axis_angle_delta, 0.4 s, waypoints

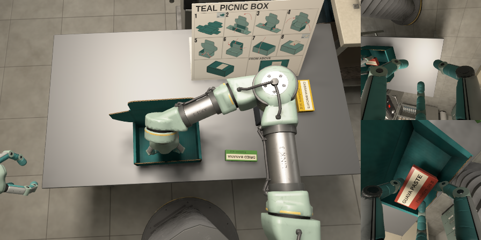R 438 -164 112, 0 0 -100, -87 49 0, 59, tips 0 -47 146, 27 19 145, -27 19 145. L 534 206 288, 0 -21 -98, 0 98 -21, 60, tips 0 38 147, 33 -19 147, -33 -19 147. Base. Camera 278 -121 1016, 22 -14 -97, -54 -84 0

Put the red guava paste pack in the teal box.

right position: -0.2 -0.3 -6.7; rotation: -0.36 0.93 -0.06 0.2; gripper: 4.4; thumb: 0.0 1.2 -0.1; index: -0.4 -0.8 -0.2; middle: 0.4 -0.7 -0.2
left position: 0.0 0.0 0.0; gripper: 6.1; index: 0.0 0.0 0.0; middle: 0.0 0.0 0.0
base: 0.0 0.0 0.0
